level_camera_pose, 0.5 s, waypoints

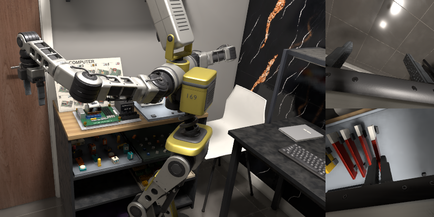R 174 714 1846, 0 100 0, 43 0 -90, 6. L -444 466 1053, 0 100 0, 69 0 -72, 110. Base. Camera 798, 3 41 91, 100 -7 0
R543678712500600500543500410006 L389616513500600500569500428110 B500500500

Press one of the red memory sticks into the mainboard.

R528659703500600500524500403000 L389617513
